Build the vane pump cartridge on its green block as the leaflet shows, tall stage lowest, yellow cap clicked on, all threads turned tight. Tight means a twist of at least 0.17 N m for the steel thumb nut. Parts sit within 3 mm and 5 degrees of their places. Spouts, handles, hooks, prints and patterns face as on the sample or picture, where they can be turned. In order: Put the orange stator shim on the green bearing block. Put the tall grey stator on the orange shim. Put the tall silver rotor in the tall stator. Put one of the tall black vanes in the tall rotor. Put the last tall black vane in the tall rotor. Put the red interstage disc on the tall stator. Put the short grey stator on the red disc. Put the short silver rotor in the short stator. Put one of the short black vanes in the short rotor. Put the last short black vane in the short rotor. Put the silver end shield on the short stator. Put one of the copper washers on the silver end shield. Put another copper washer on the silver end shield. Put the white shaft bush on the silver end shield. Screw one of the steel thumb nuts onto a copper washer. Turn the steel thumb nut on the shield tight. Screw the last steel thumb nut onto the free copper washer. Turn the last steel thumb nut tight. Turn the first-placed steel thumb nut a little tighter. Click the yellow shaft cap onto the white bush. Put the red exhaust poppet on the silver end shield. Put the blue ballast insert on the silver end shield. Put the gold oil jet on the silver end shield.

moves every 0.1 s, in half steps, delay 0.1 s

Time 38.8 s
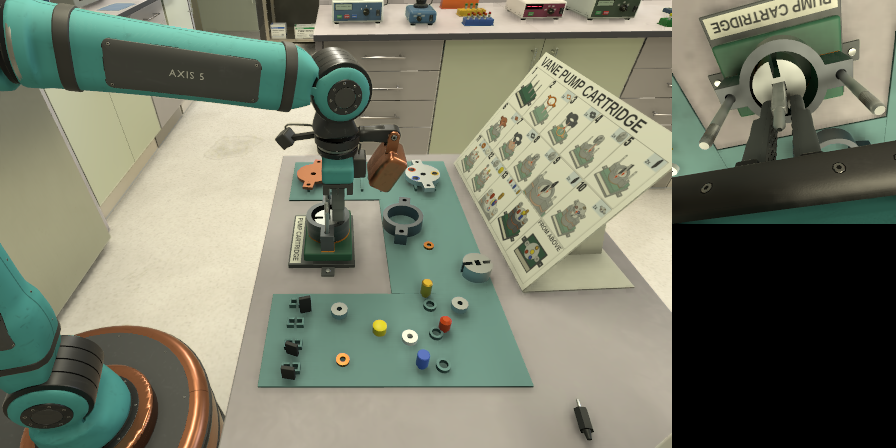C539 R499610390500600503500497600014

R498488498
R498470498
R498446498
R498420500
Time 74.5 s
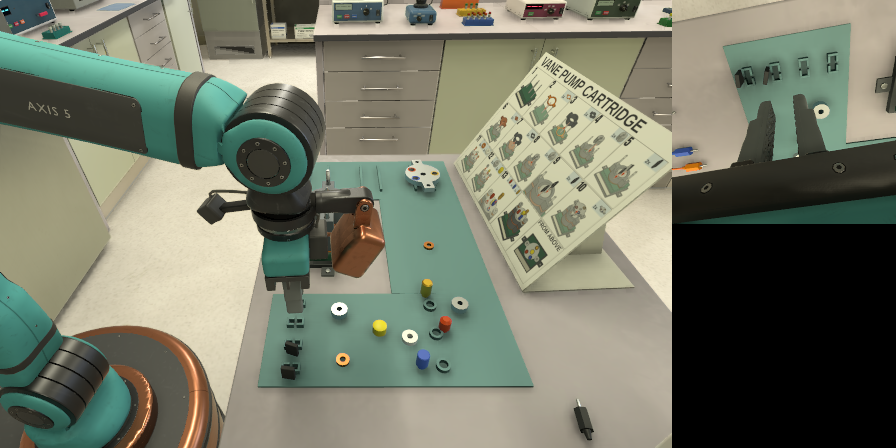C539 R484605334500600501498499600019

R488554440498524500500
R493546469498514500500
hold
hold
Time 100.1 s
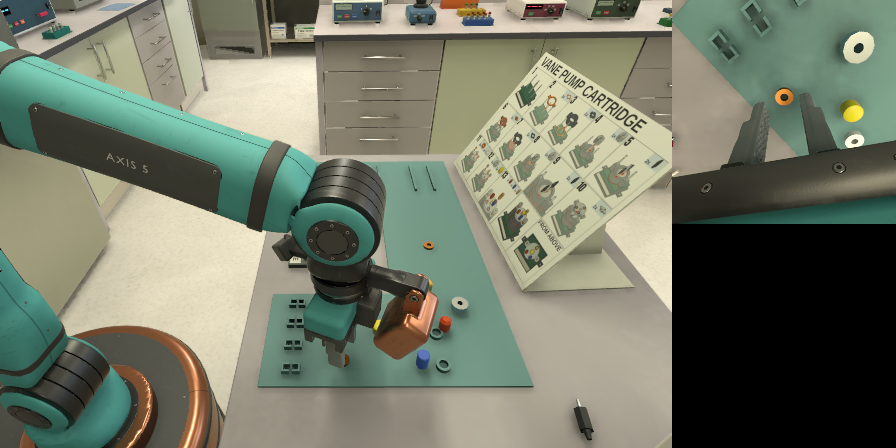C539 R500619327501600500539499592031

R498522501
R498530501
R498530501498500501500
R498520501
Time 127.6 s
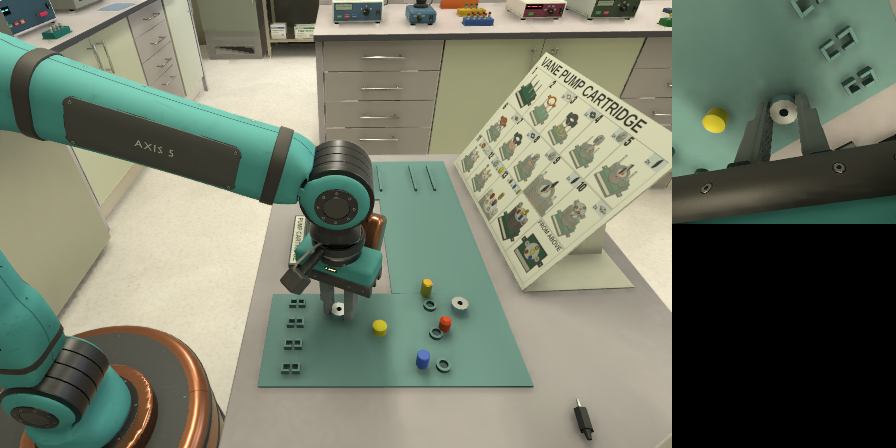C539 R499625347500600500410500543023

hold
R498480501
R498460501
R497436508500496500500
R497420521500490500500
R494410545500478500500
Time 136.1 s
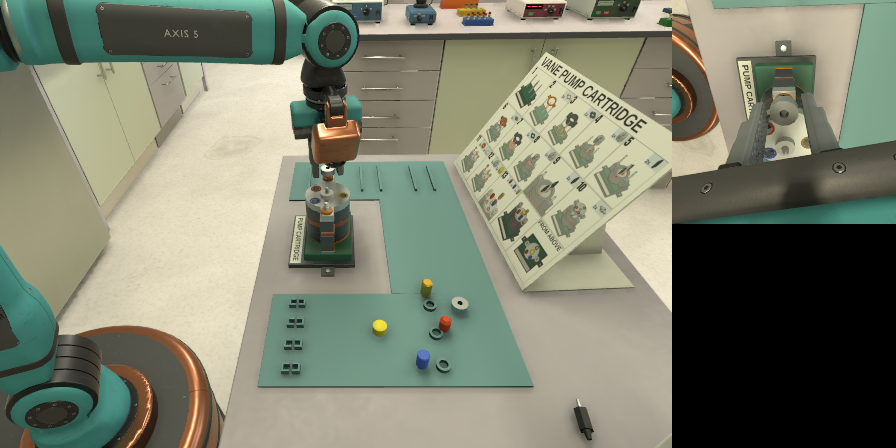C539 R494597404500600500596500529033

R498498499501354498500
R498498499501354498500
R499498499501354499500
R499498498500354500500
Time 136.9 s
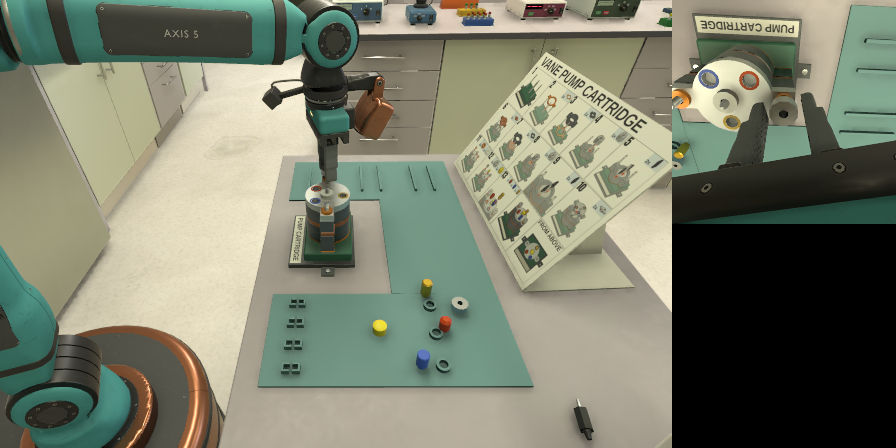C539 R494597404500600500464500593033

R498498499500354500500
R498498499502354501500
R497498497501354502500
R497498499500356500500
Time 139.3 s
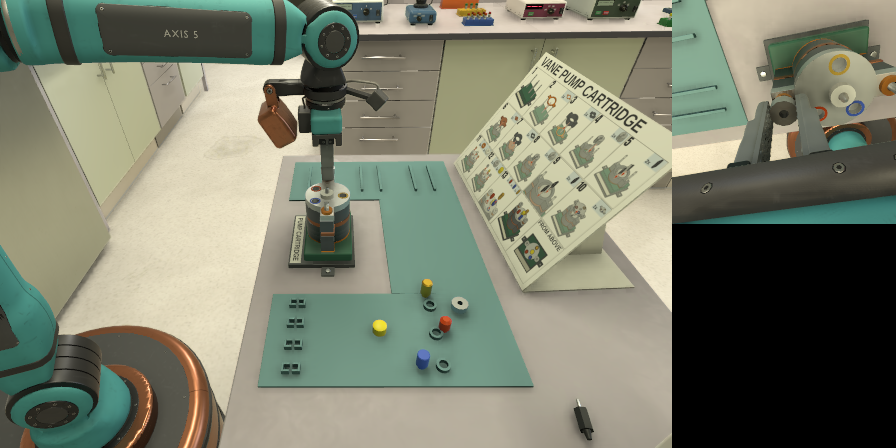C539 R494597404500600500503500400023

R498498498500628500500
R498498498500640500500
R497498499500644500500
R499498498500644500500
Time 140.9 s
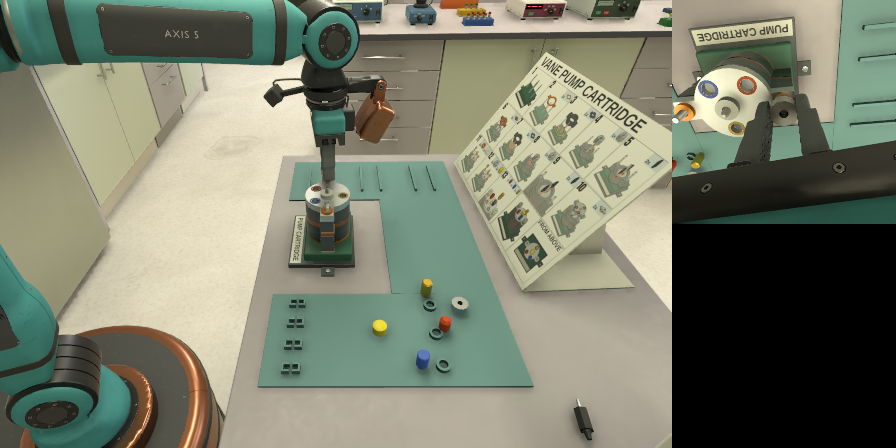C539 R494597404500600500498500600023

R498498498500646500500
R498498499500646500500
R497498499500646500500
R497498500500646500500
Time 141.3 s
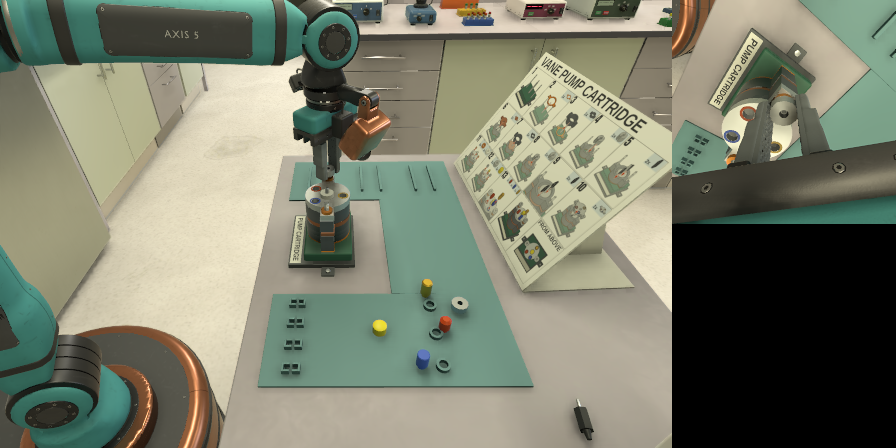C539 R494597404500600500572500569023

R497498500500646500500
R498498499500644500500
R498498500500644500500
R498498500500646500500
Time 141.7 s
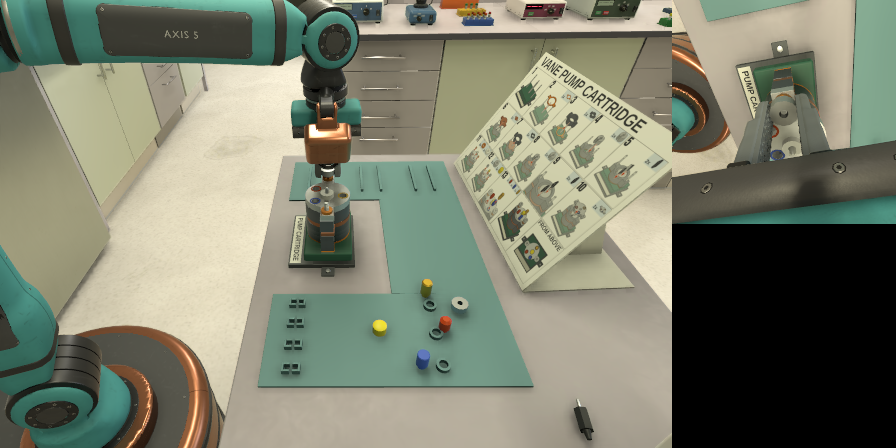C539 R494597404500600500600500494023

R498498500500646500500
R497498499500638500510
R497498499500600500500
R499498499500556500500
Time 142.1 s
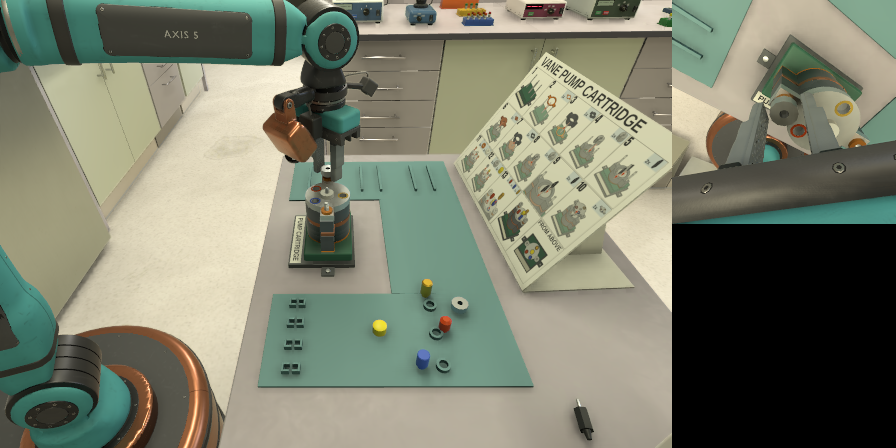C539 R494597404500600500566500425033

hold
hold
hold
hold
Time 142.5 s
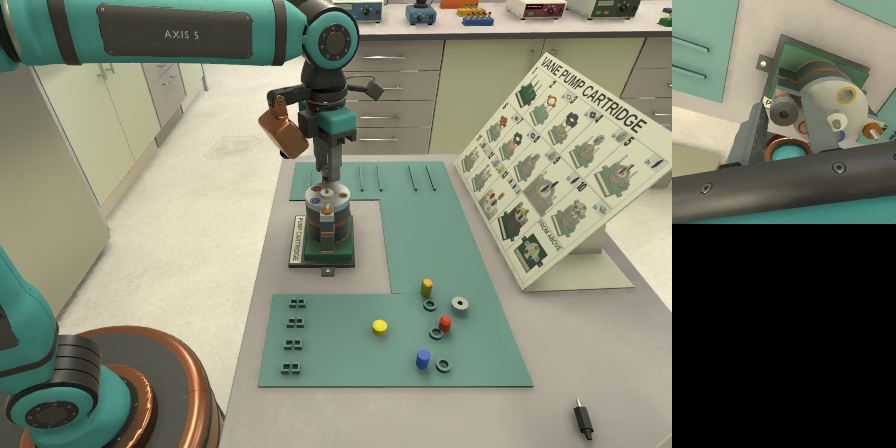C539 R494597404500600500553500415033

R498496499500454500500
R498496499500408500500
R498498499500372500500
R499498499500360500500
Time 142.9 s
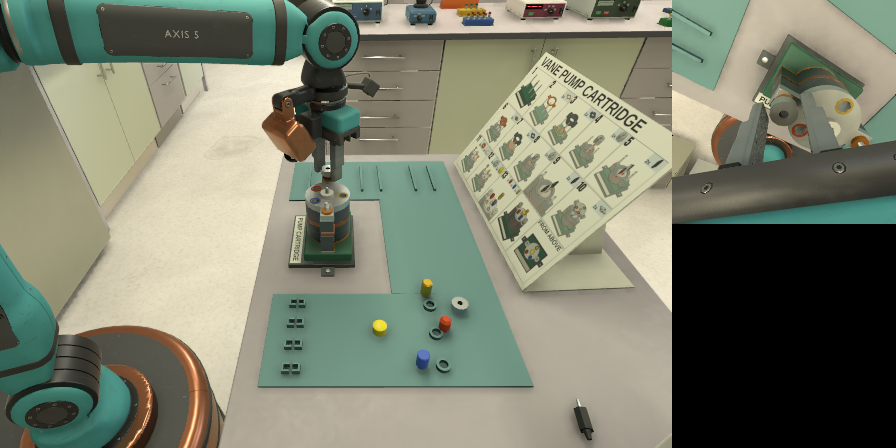C539 R494597404500600500575500434033

R497498500500356500500
R497498499499356498500
R498498498500354498500
R498498498500354498500
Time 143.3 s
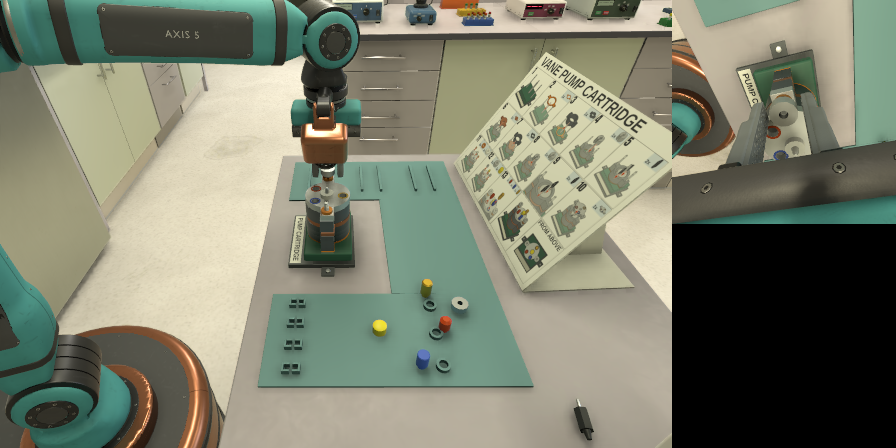C539 R494597404500600500600500508033

R498498500500354500500
R498496499500354500500
R498496499500354500500
R499496499500356500500
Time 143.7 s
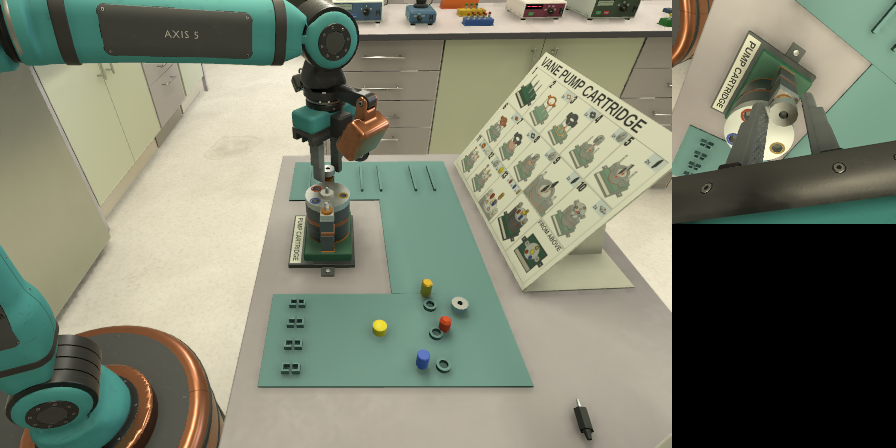C539 R494597404500600500561500579033

R497498499500356500500
R497498499502354499500
R498498498502354500500
R498498498502354500500
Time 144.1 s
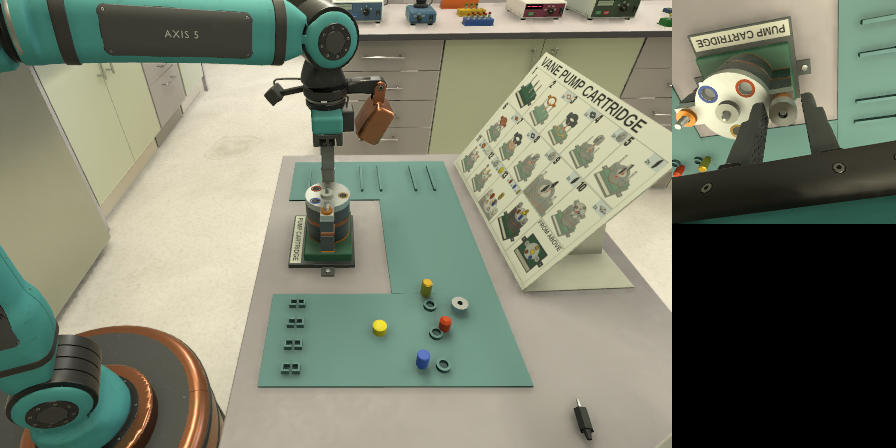C539 R494597404500600500484500599033

R499498498500354500500
R498498499500354500500
R498498499500354500500
R497498500500356500500
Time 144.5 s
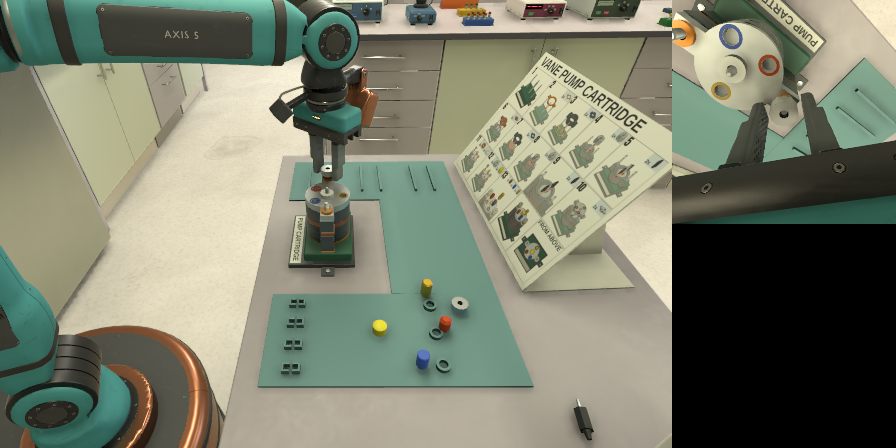C539 R494597404500600500416500555033

R497498499500356500500
R498496499500354500500
R498496498500354500500
R498498498500354500500
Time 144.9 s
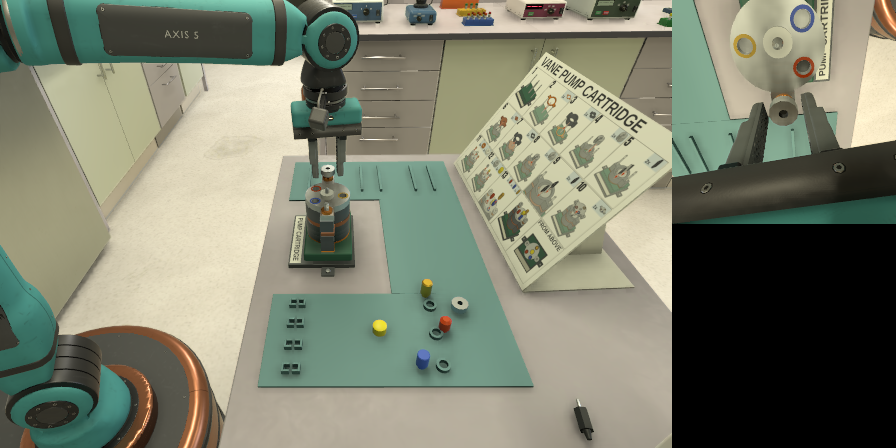C539 R494597404500600500403500476033

R499498497500354500500
R498498499500354500500
R499498499500354500500
R497498500498362501500
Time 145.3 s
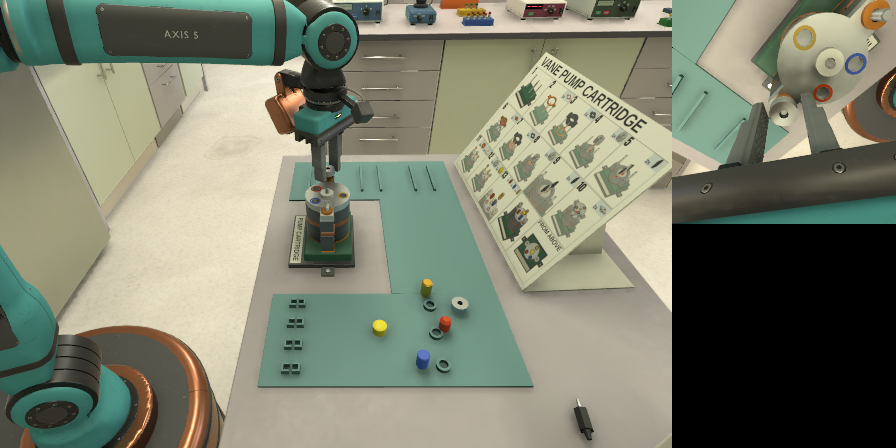C539 R494597404500600500451500413033

R497498499498400501500
hold
hold
R498496498500494500485
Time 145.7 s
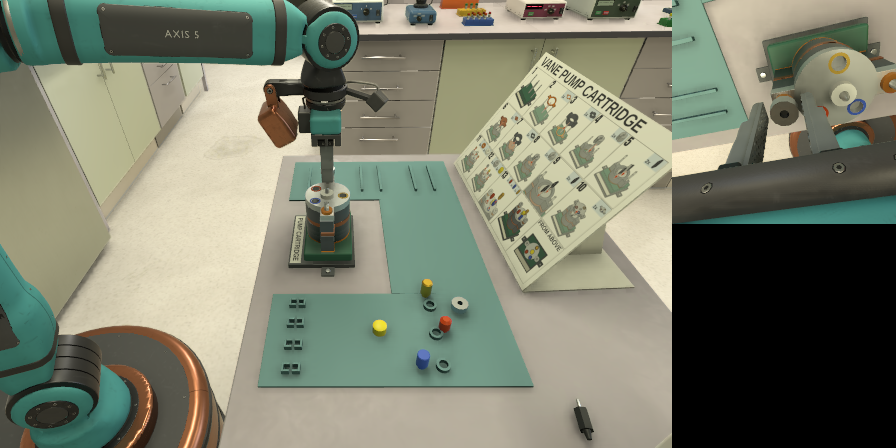C539 R494597404500600499502499400033

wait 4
R498498498500500500492
hold
hold
R498498498500546500500
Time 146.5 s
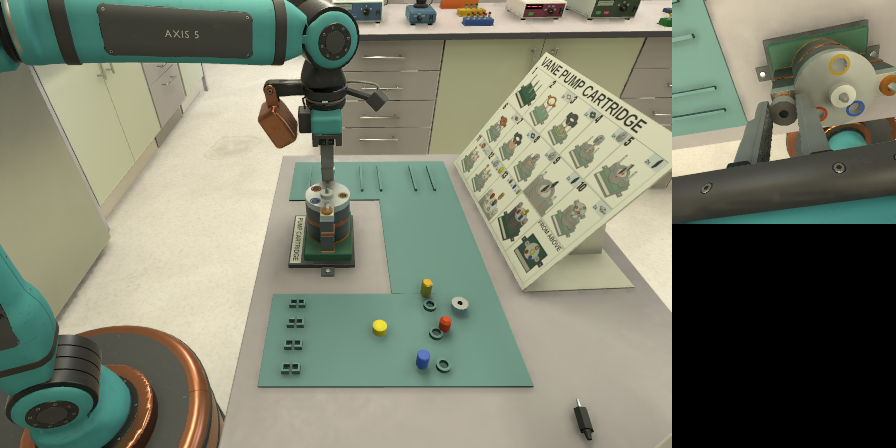C539 R494597404500600499504499400024

R498498500500592500500
R498498500500628500500
R498498498500640500500
R497498499502644499500
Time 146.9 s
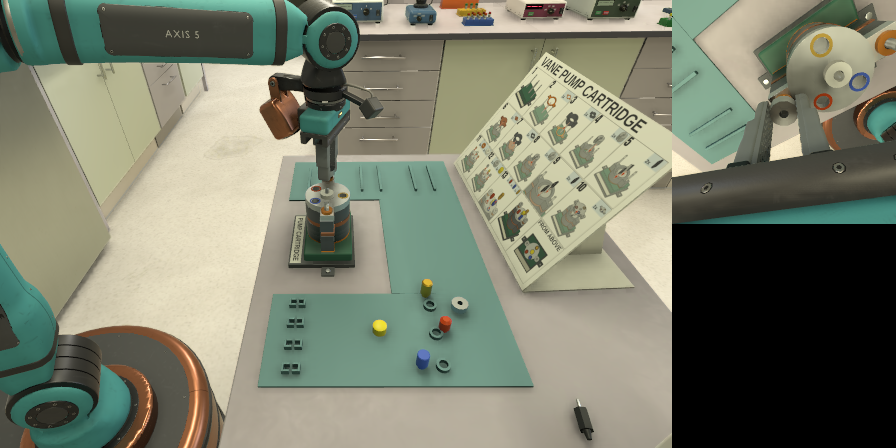C539 R494597404499600499456499410024

R499498498502644499500
R499498499500644500500
R498498499500644500500
R498498499500646500500
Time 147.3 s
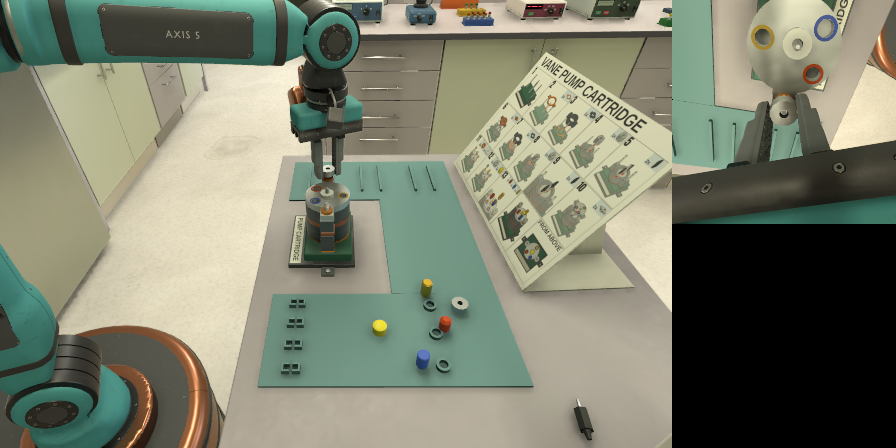C539 R494597404499600500405499470024

R498498498500646500500
R498498498500646500500
R498498498500646500500
R497498499500646500500
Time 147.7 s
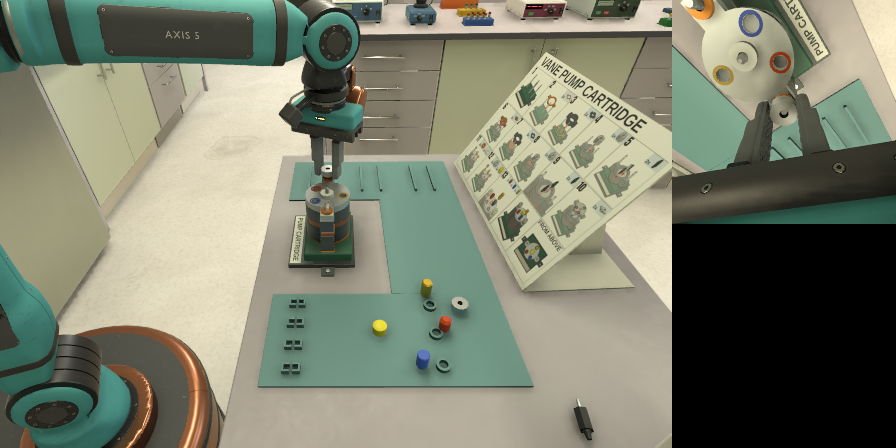C539 R494597404500600501413499550024

R497498500500646500500
R497498497500646500500
R497498498500644500500
R496498499500644500500
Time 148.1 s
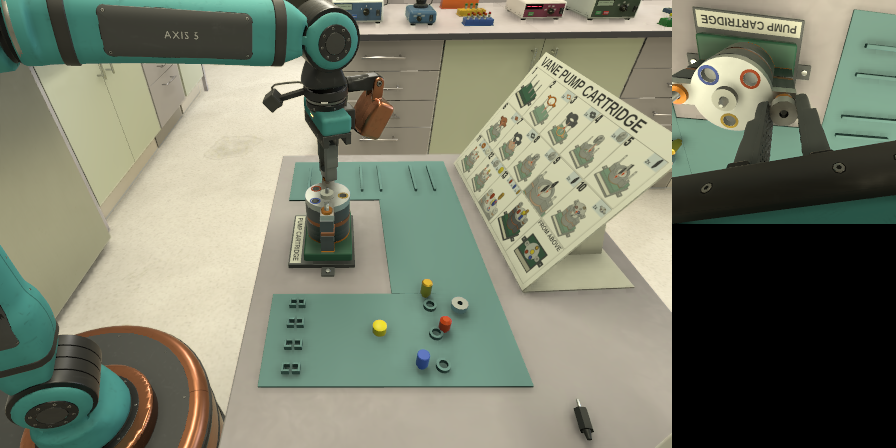C539 R494597404500600501478499598024

R498498498500646500500
R498498498500646500500
R498498499500646500500
R497498499500646500500
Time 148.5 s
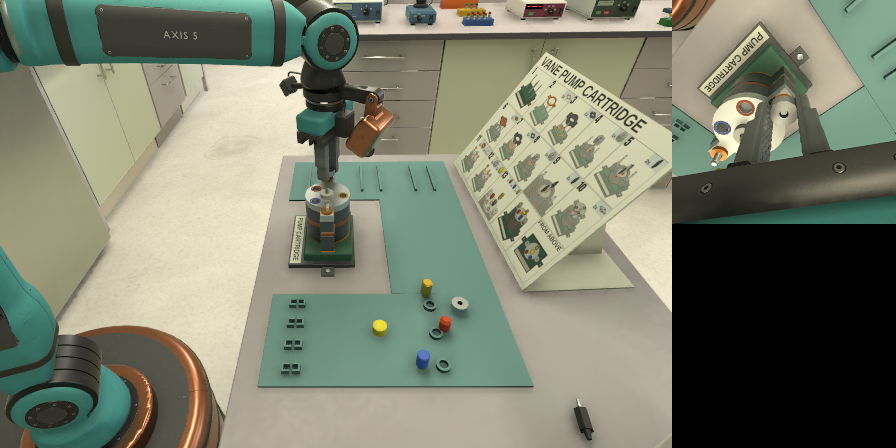C539 R494597404501600500556499583024

R497498500500646500500
R497498500500646500500
R498498499500644500500
R498498500500644500500
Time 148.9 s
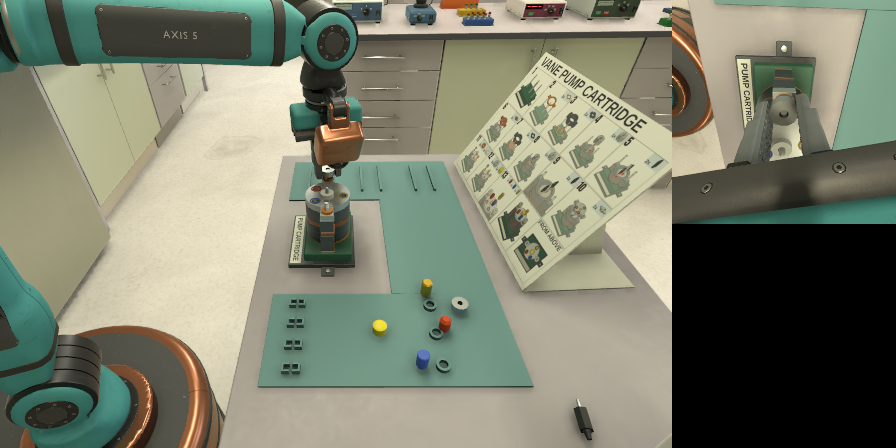C539 R494597404501600500599499515024

R498498500500646500500
R498498500500646500500
R497498499500638500510
R497498499500600500509
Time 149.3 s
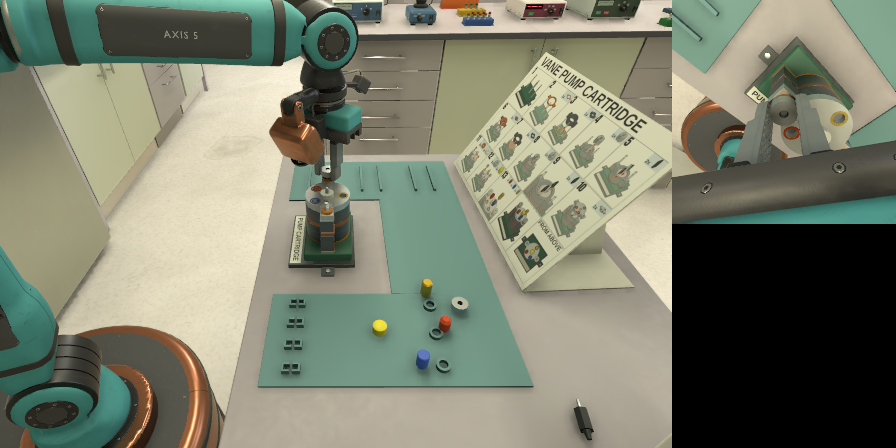C539 R494597404500600499578499438028

hold
hold
hold
hold
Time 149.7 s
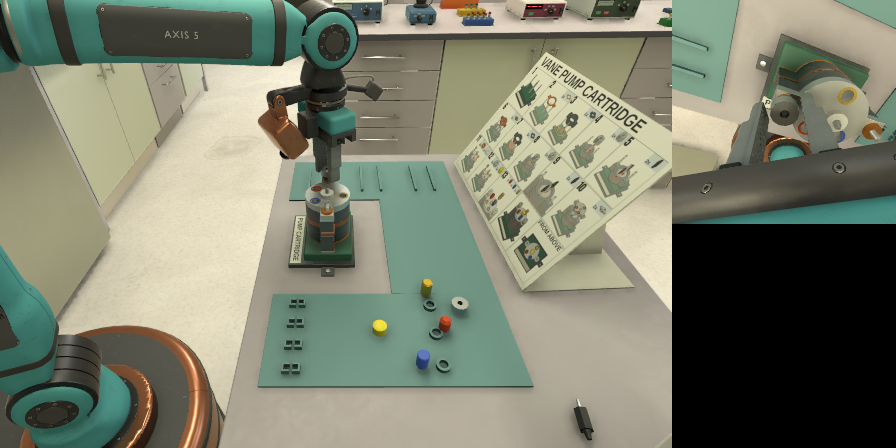C539 R494598404500600499553499415033

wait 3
R498498499500456500500
R498498499500410500500
R498498499500374500500
R499496499500360500500
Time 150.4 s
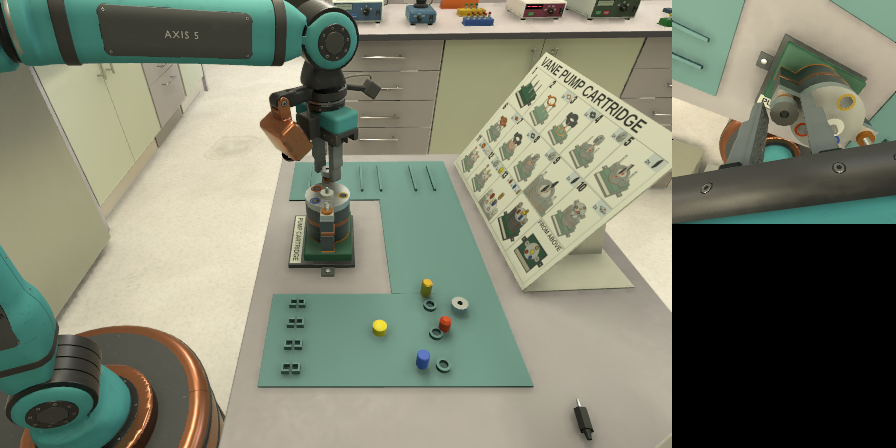C539 R494598404500600499569499427033

R499496498500356500500
R499496498500354500500
R498498498500354500500
R498498500500354500500
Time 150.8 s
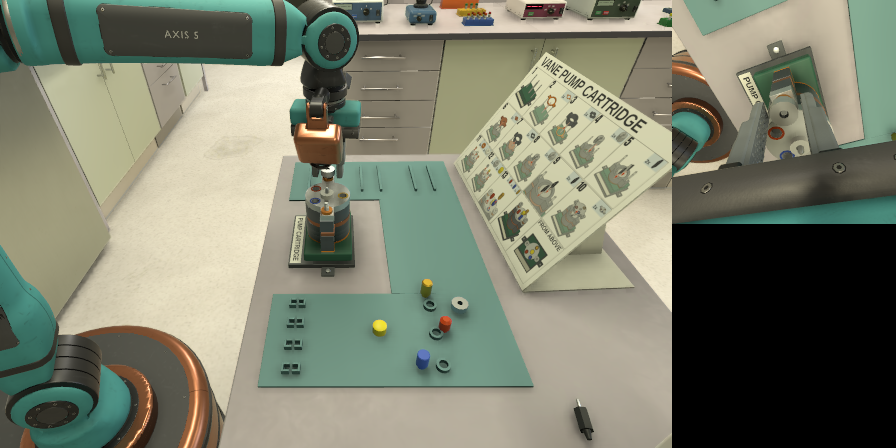C539 R494597404500600500600500499033

R498498500500354500500
R498498499500354500500
R498498499500356500500
R499498499501356499500
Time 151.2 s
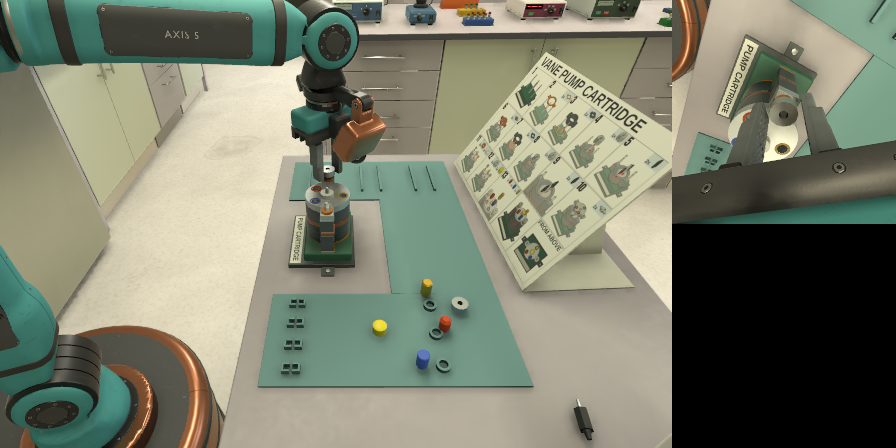C539 R494597404500600500569500573033

R497498499502356499500
R497498499502354499500
R498496498500354500500
R498496498500354500500
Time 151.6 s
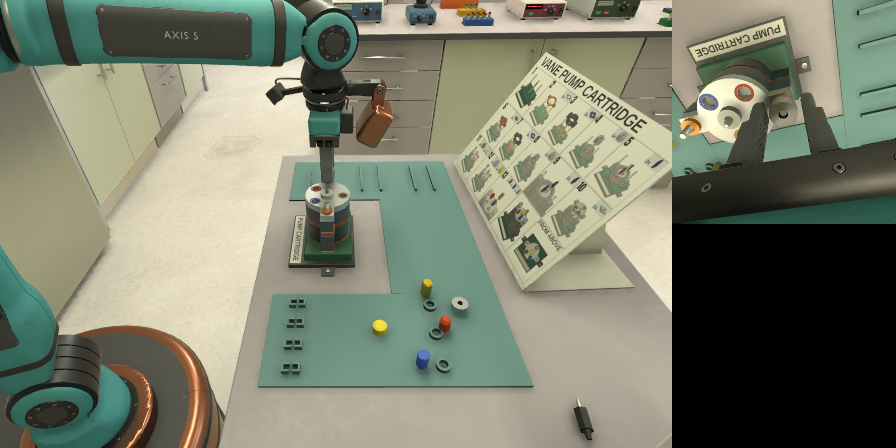C539 R494598404500600500494500600033

R499498498500354500500
R498498499500354500500
R498498499500354500500
R497498500500354500500
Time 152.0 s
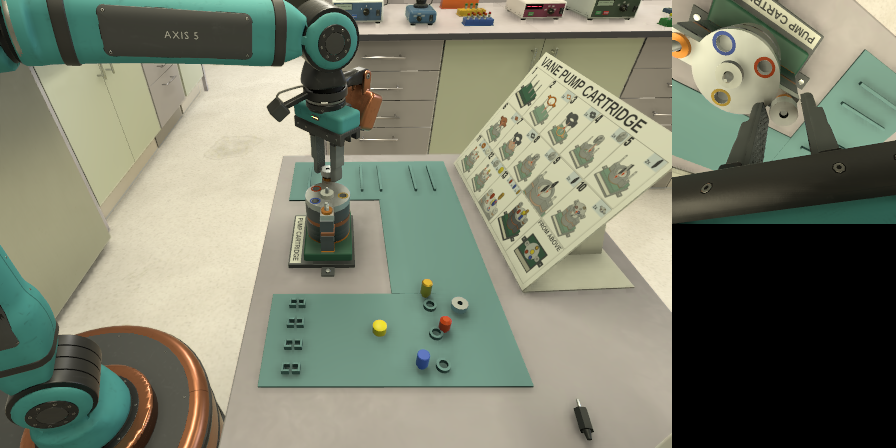C539 R494597404500600500423500563033

R497498499500356500500
R498498499500356500500
R498496498500356502500
R498496498500354502500
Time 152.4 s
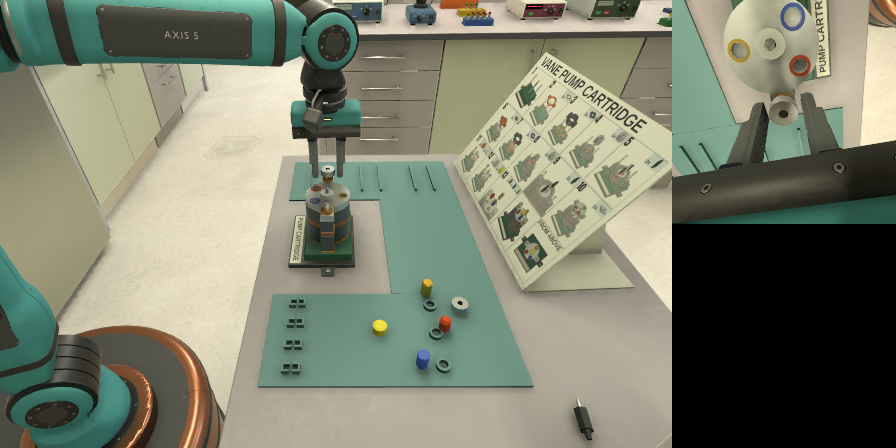C539 R494598404500600500401500487033

R499498497500354500500
R498498499500354500500
R499498499500354500500
R499498498500362500500
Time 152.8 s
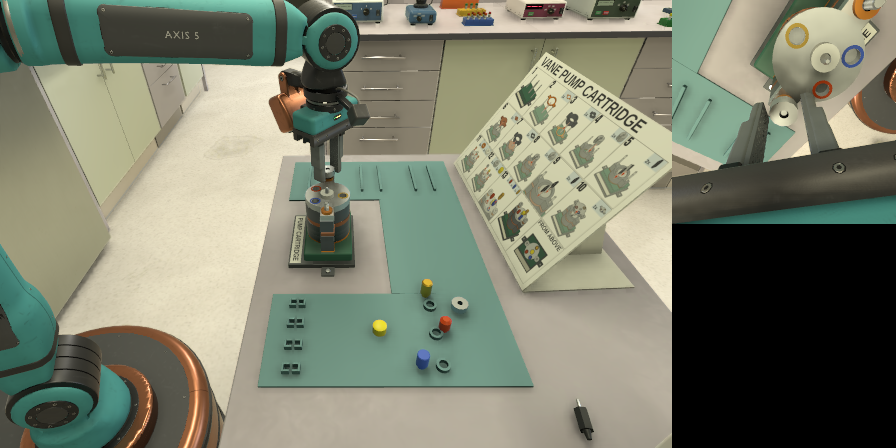C539 R494597404500600500443500418033

R497498499500400500500
R498498498500444500500
hold
R498498498500494500486
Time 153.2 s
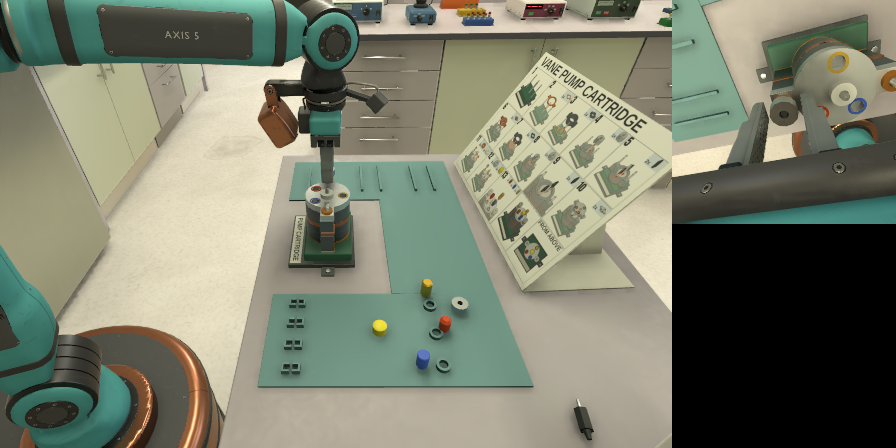C539 R494598404500600500501500400033

hold
hold
hold
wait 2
R498496498500546500492
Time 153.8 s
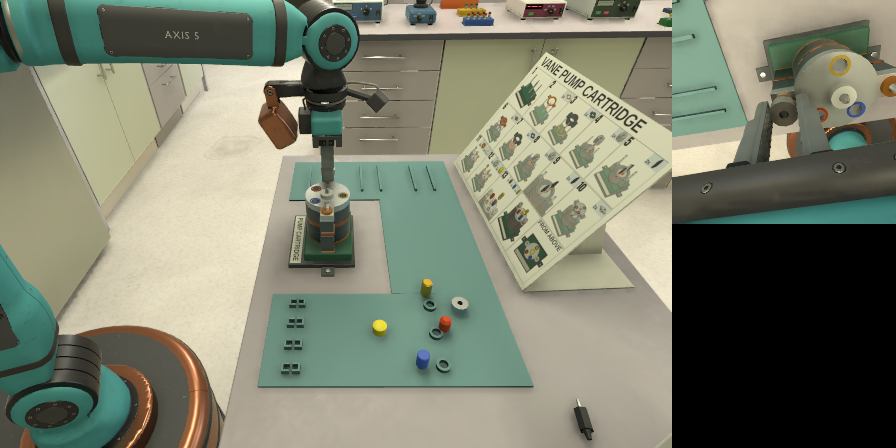C539 R494598404500600500504500400024

R498498498500592500500
R498498498500628500500
R498498498500640500500
R497498499500644500500
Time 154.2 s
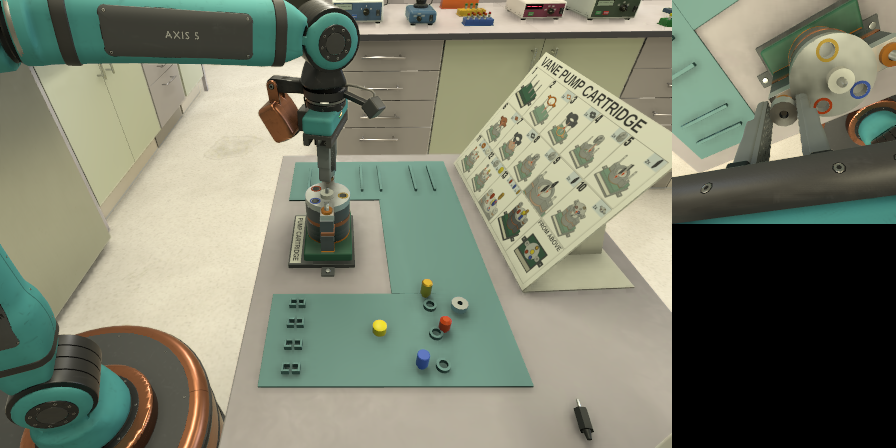C539 R494598404500600500465500406024

R497498499500644500500
R499498499500644500500
R498498499500644500500
R498498499500646500500
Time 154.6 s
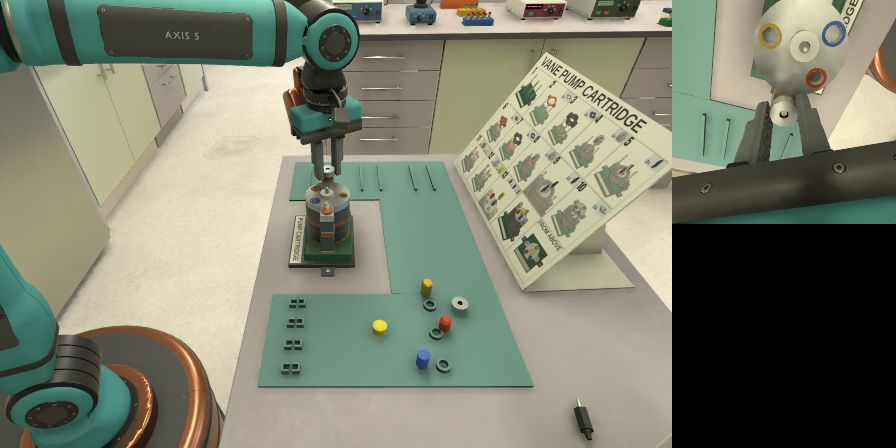C539 R494598404500600500408500461024

R498498500500646500500
R498498498500646500500
R498498498500646500500
R497498499500646500500
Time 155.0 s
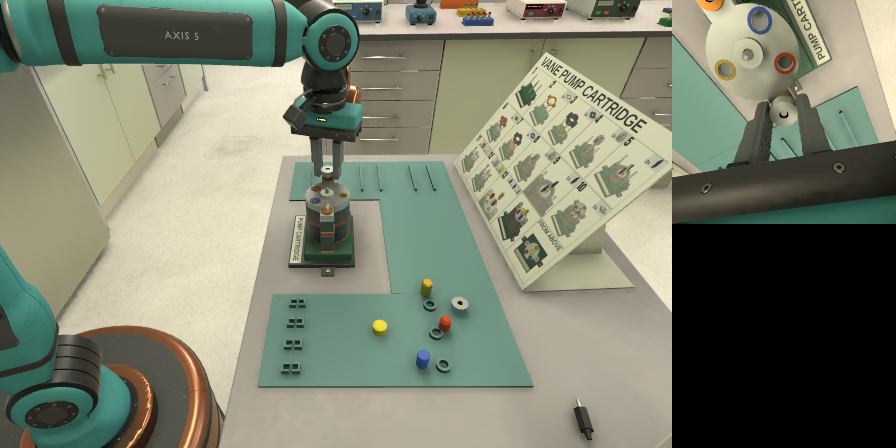C539 R494598404500600500409500541024

R497498500500646500500
R499498499500646500500
R498498499500646500500
R498498499500644500500
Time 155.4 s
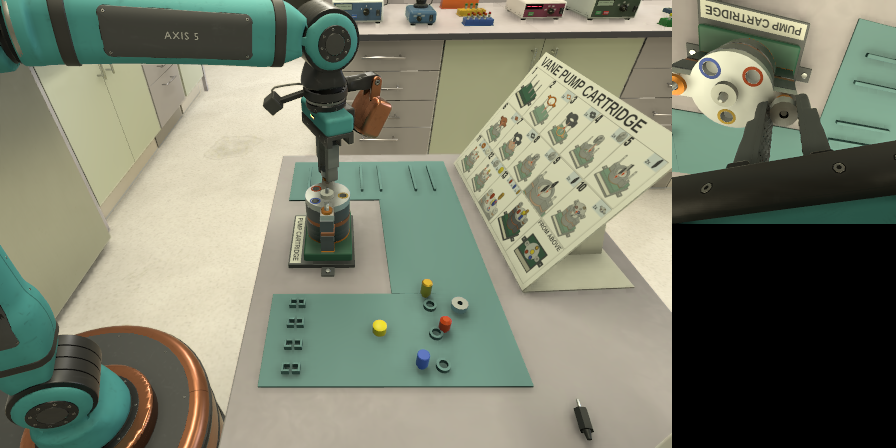C539 R494598404500600500468500595024

R498498500500644500500
R498498498500646500500
R498498499500646500500
R497498499500646500500
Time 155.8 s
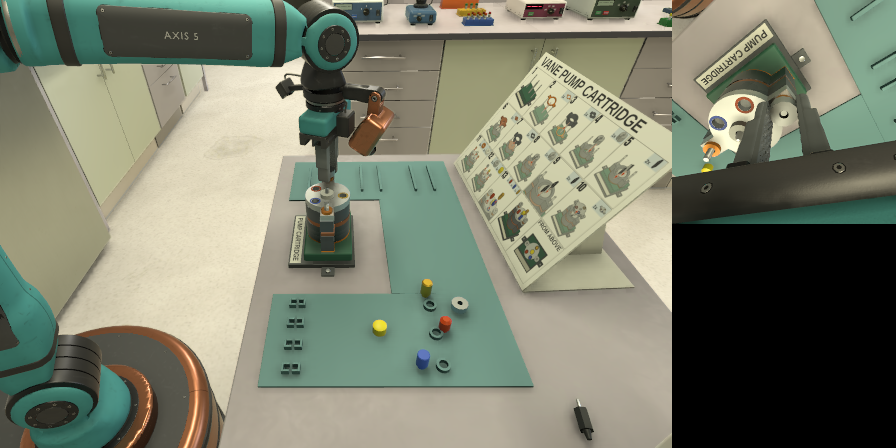C539 R494598404500600500547500588024

R499498498500646500500
R498498499500646500500
R498498499500646500500
R498498500500646500500
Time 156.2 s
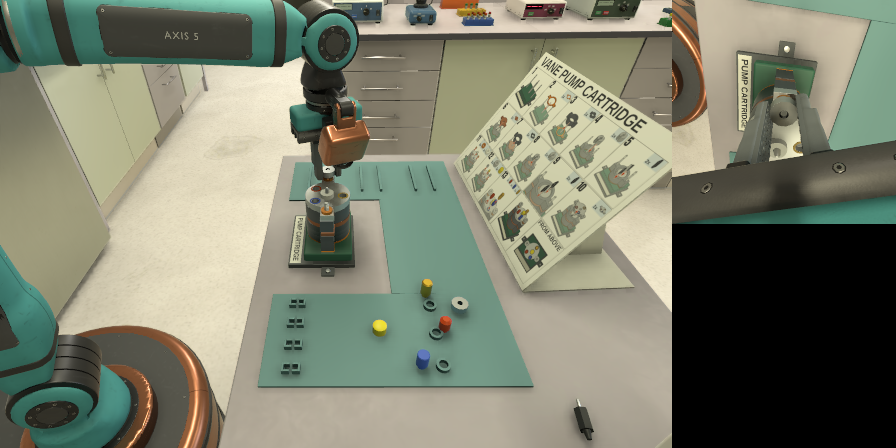C539 R494598404500600500597500525024

R498498500500646500500
R498498498500644500500
R497498499500638500500
R497498499500600500500
